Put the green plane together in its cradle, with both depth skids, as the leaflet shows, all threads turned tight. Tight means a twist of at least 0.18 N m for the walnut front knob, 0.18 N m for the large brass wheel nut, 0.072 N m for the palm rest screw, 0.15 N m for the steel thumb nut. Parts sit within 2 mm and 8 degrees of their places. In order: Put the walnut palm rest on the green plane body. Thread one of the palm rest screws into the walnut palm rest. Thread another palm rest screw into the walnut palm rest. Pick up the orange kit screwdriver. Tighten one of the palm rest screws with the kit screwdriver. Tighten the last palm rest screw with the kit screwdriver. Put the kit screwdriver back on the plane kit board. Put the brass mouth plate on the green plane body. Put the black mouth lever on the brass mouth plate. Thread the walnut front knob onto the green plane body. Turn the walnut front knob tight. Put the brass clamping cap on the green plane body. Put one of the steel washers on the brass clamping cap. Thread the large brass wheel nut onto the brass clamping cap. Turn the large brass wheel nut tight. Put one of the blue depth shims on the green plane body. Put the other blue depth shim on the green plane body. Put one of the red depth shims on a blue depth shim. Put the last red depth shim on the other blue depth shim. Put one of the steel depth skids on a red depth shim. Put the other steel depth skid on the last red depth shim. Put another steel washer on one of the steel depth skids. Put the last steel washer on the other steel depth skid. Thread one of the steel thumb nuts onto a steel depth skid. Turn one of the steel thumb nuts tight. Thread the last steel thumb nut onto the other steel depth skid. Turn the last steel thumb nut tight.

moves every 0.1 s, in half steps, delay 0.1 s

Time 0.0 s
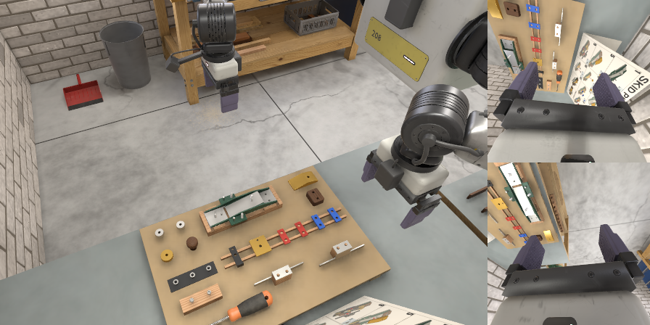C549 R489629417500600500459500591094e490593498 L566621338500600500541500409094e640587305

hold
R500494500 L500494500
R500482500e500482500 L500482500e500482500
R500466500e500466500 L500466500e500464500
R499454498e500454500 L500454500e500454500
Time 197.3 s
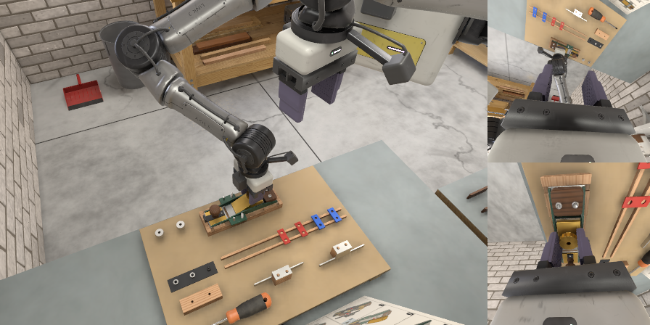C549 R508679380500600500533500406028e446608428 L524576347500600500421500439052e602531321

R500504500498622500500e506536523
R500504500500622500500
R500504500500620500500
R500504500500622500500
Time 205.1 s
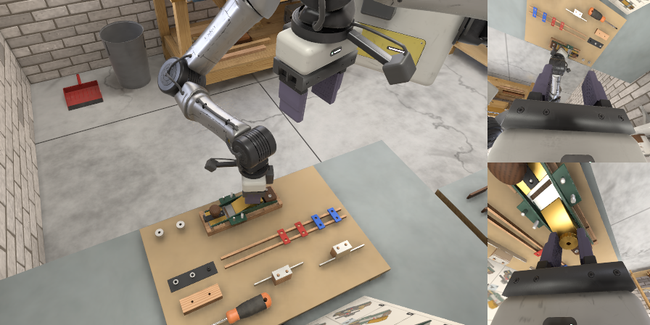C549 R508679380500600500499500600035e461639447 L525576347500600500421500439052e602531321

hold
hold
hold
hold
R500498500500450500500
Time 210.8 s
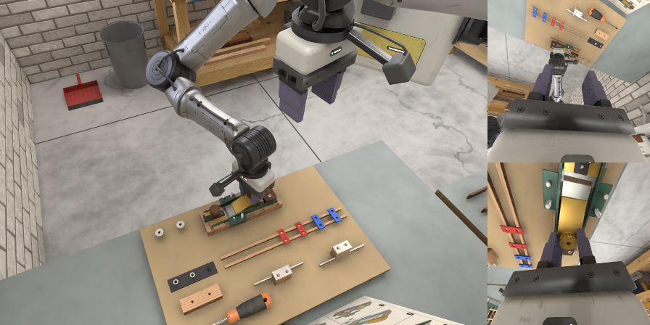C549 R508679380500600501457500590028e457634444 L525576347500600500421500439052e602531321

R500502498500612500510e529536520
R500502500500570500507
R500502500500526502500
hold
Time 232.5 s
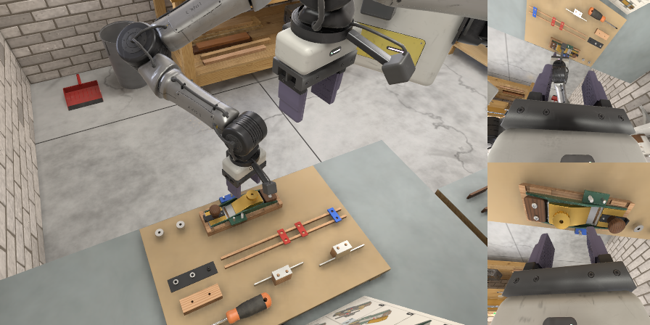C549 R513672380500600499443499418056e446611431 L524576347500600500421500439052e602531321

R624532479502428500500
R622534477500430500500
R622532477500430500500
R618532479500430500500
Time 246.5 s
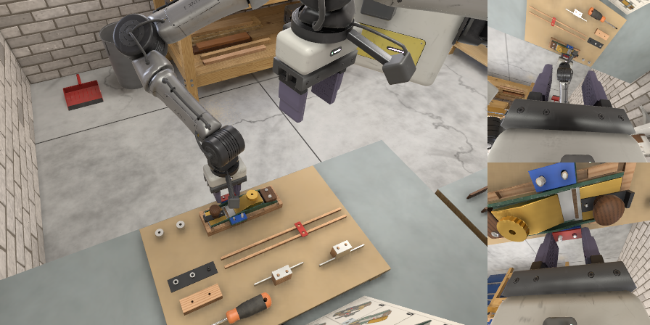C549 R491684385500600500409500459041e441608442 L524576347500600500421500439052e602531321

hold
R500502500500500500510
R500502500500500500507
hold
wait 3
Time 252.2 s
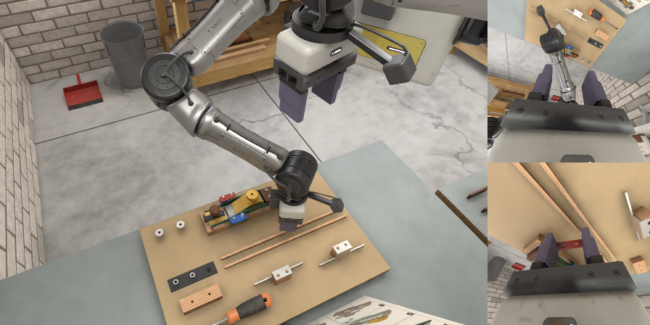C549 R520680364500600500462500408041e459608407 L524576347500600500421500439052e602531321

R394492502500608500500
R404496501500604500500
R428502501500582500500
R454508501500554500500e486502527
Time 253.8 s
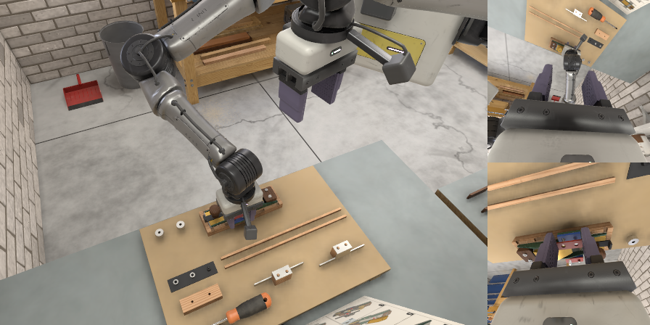C549 R501681364500600500409500459041e450610423 L524576347500600500421500439052e602531321

R500514500
R500512500
R500508500
hold
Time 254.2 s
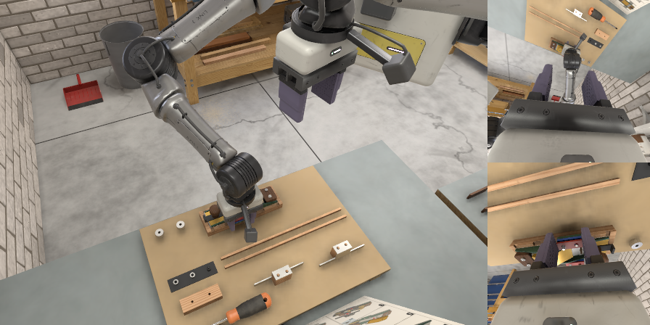C549 R501684364500600500409500459041e450611423 L525576347500600500421500439052e602531321

hold
R500502500500500500510
R500502500500500500507
hold
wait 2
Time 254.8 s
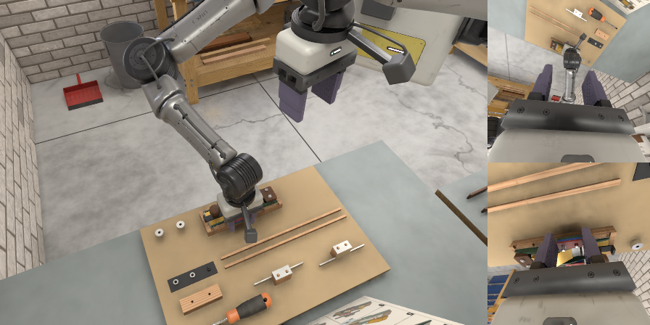C549 R501684364500600500409500459048e450612423 L525576347500600500421500439052e602531321

hold
R500498500
R500494500
R502488496500500500508
R516482479
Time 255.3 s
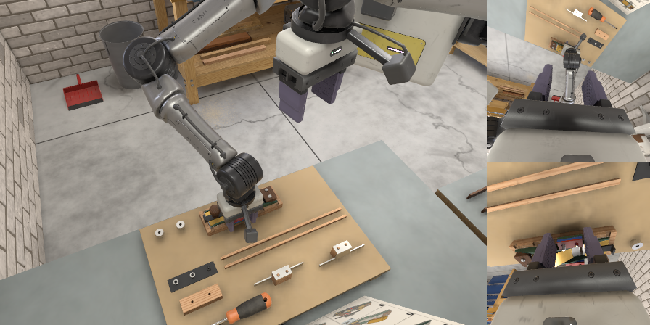C549 R501683364500600500409500459048e450611423 L525576347500600500421500439052e602531321

R534480454
R556484426
R571492407
R575498403e577504410
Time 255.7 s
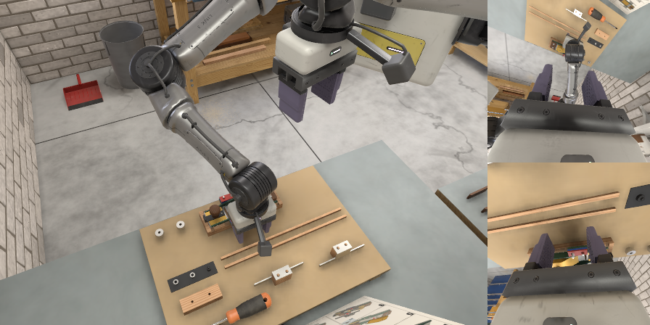C549 R512680349500600500409500459056e460612409 L524576347500600500421500439052e602531321

R569502411
R551508434
R533512458
R515510481
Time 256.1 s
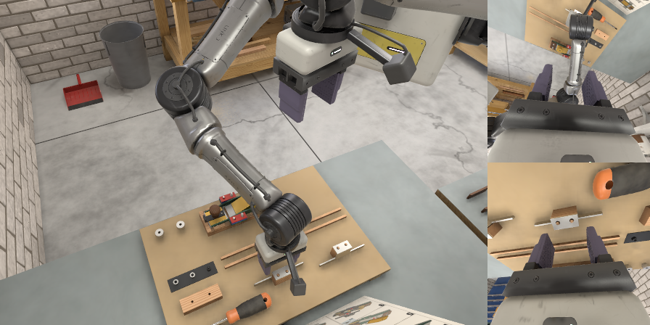C549 R523681334500600501409501459056e474614396 L525576347500600500421500439052e602531321

hold
hold
hold
R500500500
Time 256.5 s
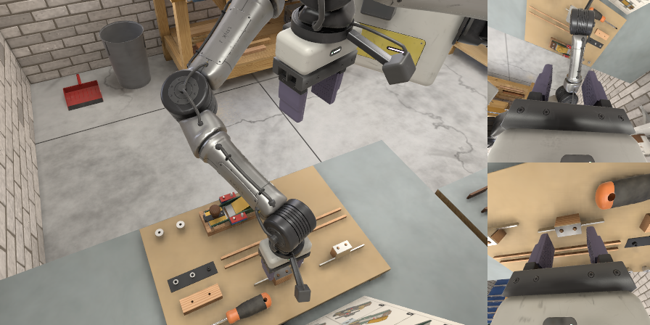C549 R524682334500600500409500459056e475614395 L525576347500600500421500439052e602531321

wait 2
R498508500500500502500
R498516500
R500518500
R500512500
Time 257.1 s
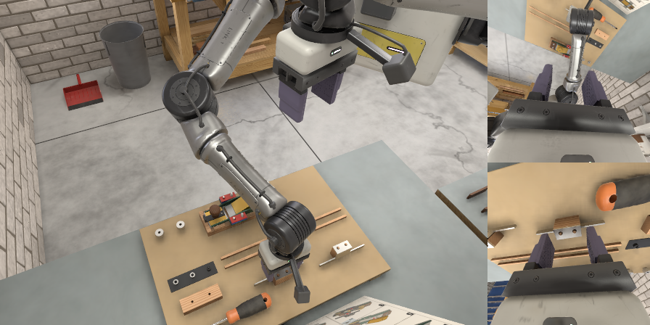C549 R524685334499600500409500459056e476615395 L525576347500600500421500439052e602531321

R498506498
hold
R500500500
R500500500500498500494
hold
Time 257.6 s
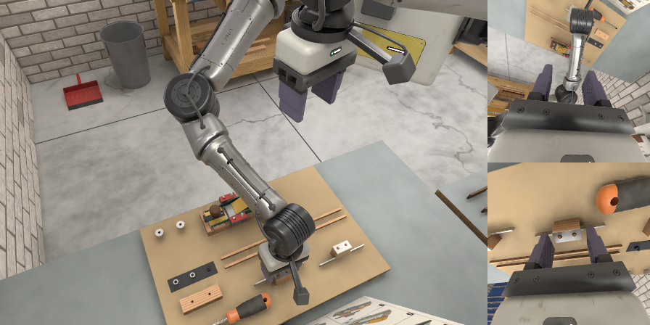C549 R524685334499600500409500459056e476615395 L525576347500600500421500439052e602531321

R500500500
hold
R500500500500500500494
hold
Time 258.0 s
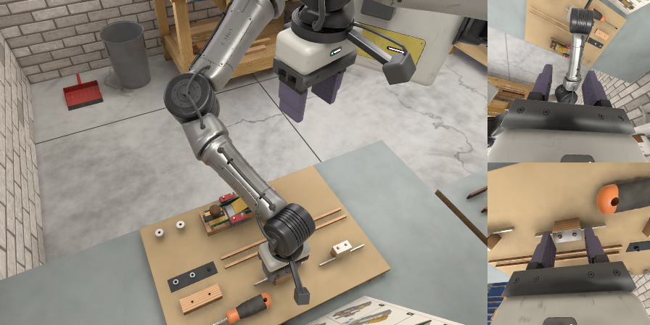C549 R523685334499600500409500458044e476615395 L525576347500600500421500439052e602531321

R500500500500500500494
hold
R500500500500500500494
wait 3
R500484500
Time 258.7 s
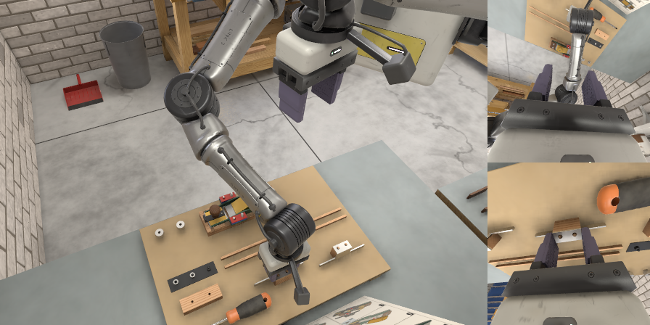C549 R524685334499600500409500459042e476616395 L525576347500600500421500439052e602531321

R500468500
R498456500
R496460504
R488458523
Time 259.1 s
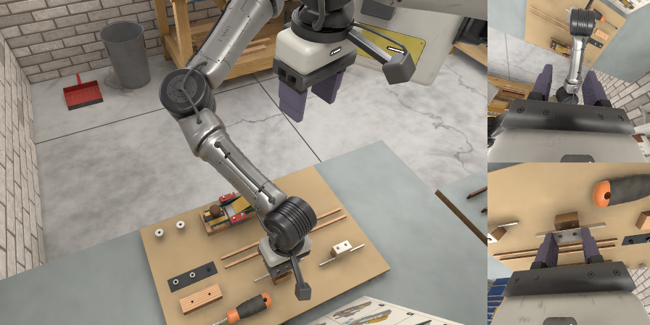C549 R523677334499600500409500458041e473612395 L525576347500600500421500439052e602531321

R472456546e448472530
R453464571e430474551
R441472590e422482572
R438480602e421484586
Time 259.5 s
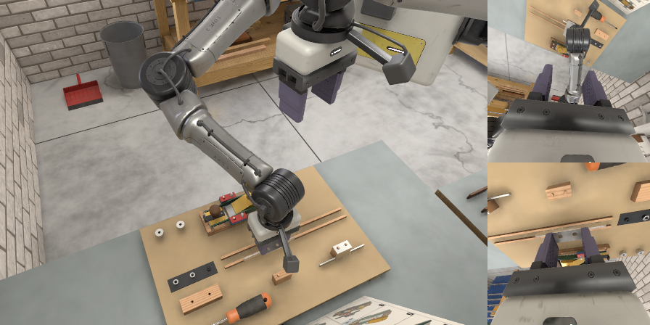C549 R513669351499600500409499458041e459607406 L525576347500600500421500439052e602531321

R438484602e427480591
R436486602
R436488600502502500500
R441500596
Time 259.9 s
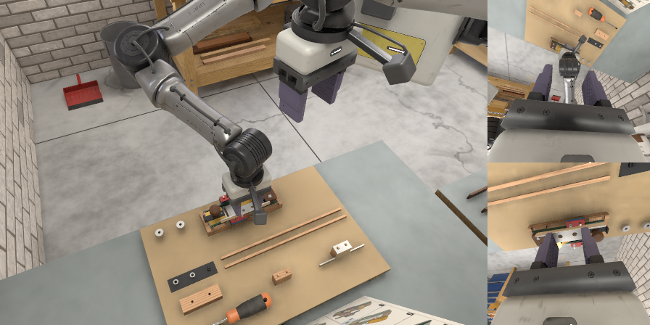C549 R501666370499600500409499459041e445603427 L524576347500600500421500439052e602531321

R447516586
R459538565
R470556546
R486558525
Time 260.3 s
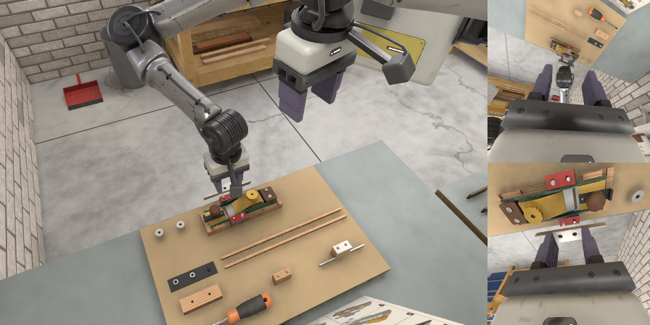C549 R491674385499600500409500459041e440604443 L524576347500600500421500439052e602531321

R495546510e504514506
R498524502
hold
R498500500
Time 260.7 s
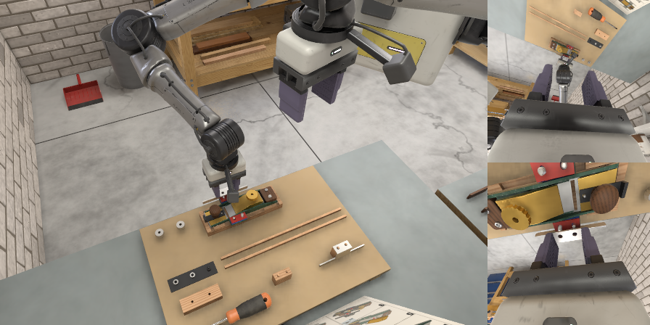C549 R491680386499600500409500459041e440606444 L524576347500600500421500439052e602531321

R500500500
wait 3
R502500494
R505504488500500498500
R505512490
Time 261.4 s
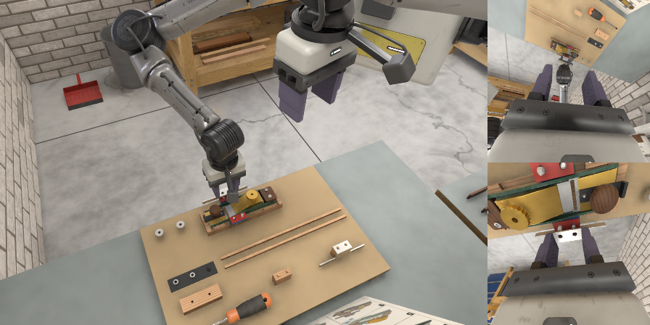C549 R491680385500600501409500459041e441606443 L525576347500600500421500439052e602531321

R502516498
R500516500
R500510500
hold
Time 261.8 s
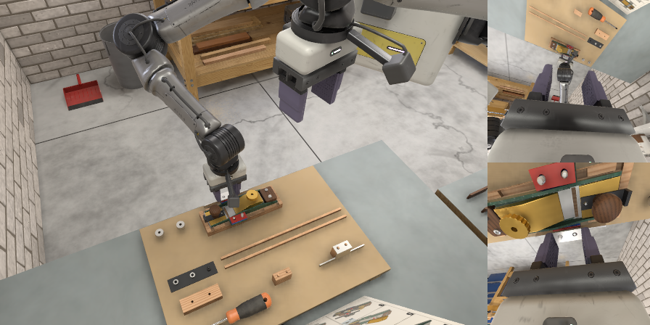C549 R491683385500600501409500459041e442608442 L525576347500600500421500439052e602531321

hold
R500502500500500500510
R500502500500500500507
hold
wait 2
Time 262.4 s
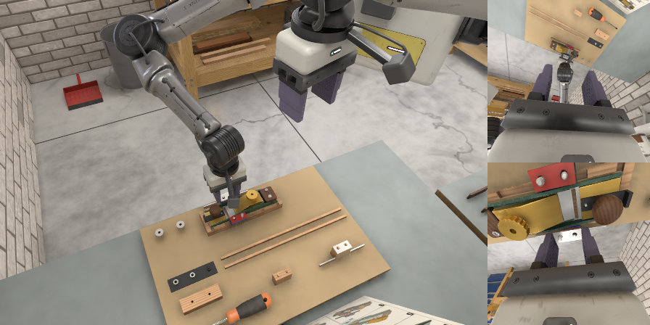C549 R491683385500600500409500459048e442608442 L525576347500600500421500439052e602531321

hold
R500496500
R500490500
R504476496500500500508
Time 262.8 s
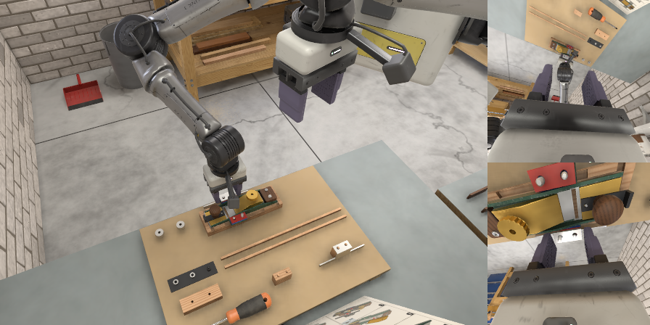C549 R491683385500600500409500459048e441608442 L525576347500600500421500439052e602531321

R513458493
R536452479
R569458461
R594476447e537516409
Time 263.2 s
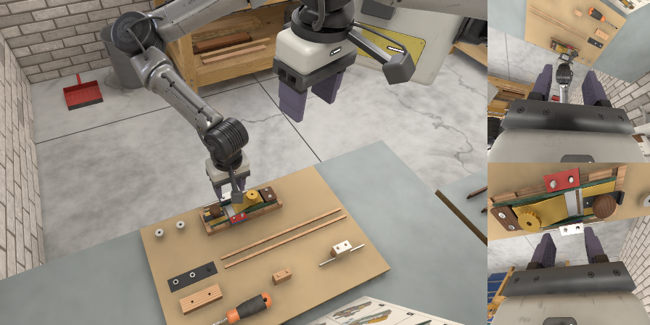C549 R499674380500600501409500459056e443607435 L524576347500600500421500439052e602531321

R603496442e552524398
R605510442e564530400
R607514444
R605512442
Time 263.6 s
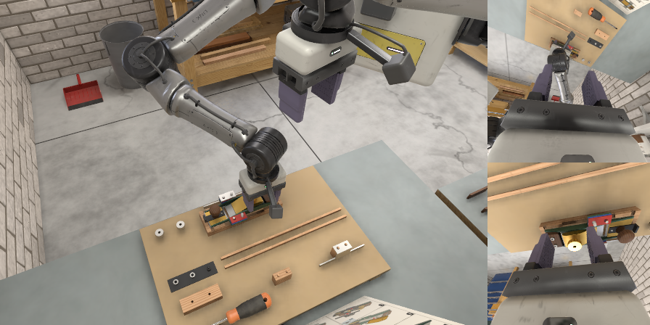C549 R522674367500600501409500459056e457613414 L524576347500600500421500439052e602531321

R605512442
R605514442
R605514442498500500500
R598514445e593512439
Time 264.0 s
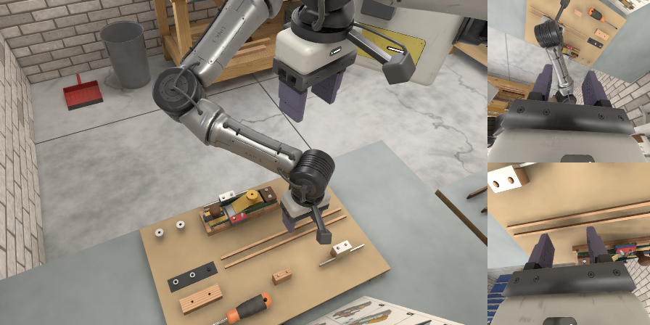C549 R542677356500600501409500459056e476619397 L525576347500600500421500439052e602531321

R590514451
R571516459
R550520474
R527516486
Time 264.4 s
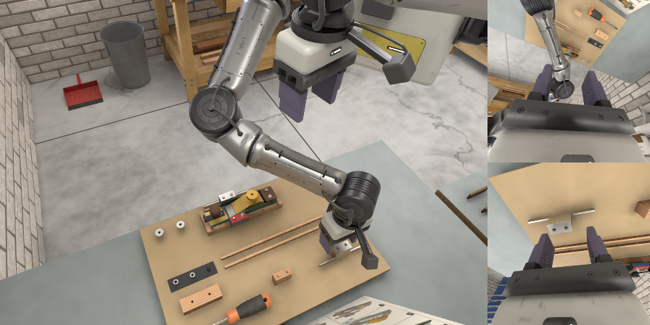C549 R561681346500600500409500459056e493621389 L525576347500600500421500439052e602531321

R508508495
hold
R500500500
hold
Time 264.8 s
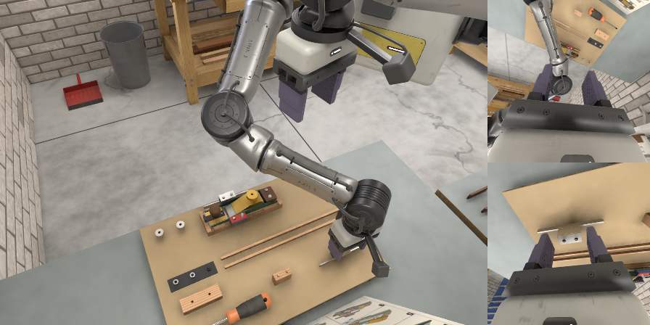C549 R562682345500600500409500459056e495622389 L524576347500600500421500439052e602531321

hold
hold
hold
R500508500
R500514500
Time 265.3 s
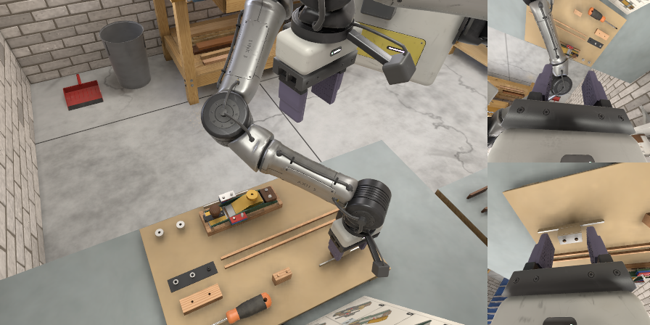C549 R562683345500600500409500459056e495622389 L525576347500600500421500439052e602531321

R500516500
R500512500
R498508500
hold
